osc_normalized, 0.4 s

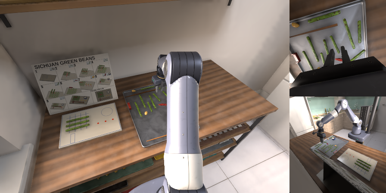R 635 -164 78, 14 1 -99, 11 -99 1, 23. Base. Camera 20 128 674, 68 -21 -70, -30 -95 0

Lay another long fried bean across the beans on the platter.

[-0.202, 0.287, -0.051, 0.010, -0.187, -0.145, 0.58, 0.000, 0.000, 0.000]
